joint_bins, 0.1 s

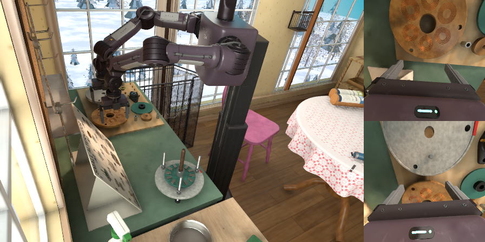R joints 93 18 -123 63 -62 16 32, 592 -172 92, 0 0 -100, -96 -28 0, 109. L joints 95 2 -125 69 -58 16 87, 536 17 93, 0 0 -100, -96 -28 0, 110. Torso joints 858. Base. Camera 500 1080 836, -23 -79 -57, -97 20 11

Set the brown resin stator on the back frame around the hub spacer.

127 127 128 126 129 128 128 253 127 127 128 126 129 128 128 255 128 128 128 128
